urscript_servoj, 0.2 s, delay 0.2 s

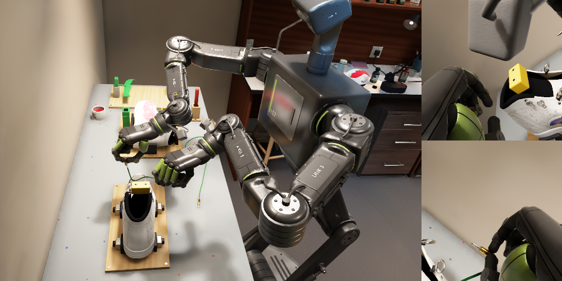R joints 91 31 -107 111 21 -69 101, 566 -53 997, 41 9 -91, 91 4 41, 0, tips 18 36 106, 19 53 107, 7 45 64, -10 42 58, -22 41 52. L joints 79 35 -86 130 24 -105 83, 472 116 1030, 33 20 -92, -94 -2 -34, 6, tips 18 -32 106, 18 -63 108, 6 -43 74, -10 -40 66, -22 -39 60. Torso joints 452. Base. Camera 655 782 1657, -33 -76 -56, -94 32 11
servoj([1.5947, 0.5373, -1.8608, 1.9294, 0.3588, -1.2007, 1.7586]) # right
rq_move(255) # right
set_thumb([0.018, 0.036, 0.106]) # right
set_index([0.019, 0.053, 0.107]) # right
set_middle([0.007, 0.045, 0.064]) # right
set_ring([-0.010, 0.042, 0.058]) # right
set_little([-0.022, 0.041, 0.052]) # right
servoj([1.3801, 0.6063, -1.4965, 2.2625, 0.4162, -1.8399, 1.4407]) # left
rq_move(239) # left
set_thumb([0.018, -0.032, 0.106]) # left
set_index([0.018, -0.063, 0.108]) # left
set_middle([0.006, -0.043, 0.074]) # left
set_ring([-0.010, -0.040, 0.066]) # left
set_little([-0.022, -0.039, 0.060]) # left
set_torso([0.452])
set_base([0.000, 0.000, 0.0000])

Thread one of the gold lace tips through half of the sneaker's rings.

servoj([1.6463, 0.5102, -1.9013, 1.9101, 0.4907, -1.1582, 1.5806]) # right
set_thumb([0.018, 0.039, 0.104]) # right
set_index([0.020, 0.049, 0.105]) # right
set_ring([-0.010, 0.041, 0.058]) # right
set_little([-0.021, 0.041, 0.052]) # right
servoj([1.2662, 0.4897, -1.7193, 2.2215, -0.0380, -1.9734, 1.6895]) # left
set_middle([0.006, -0.044, 0.073]) # left
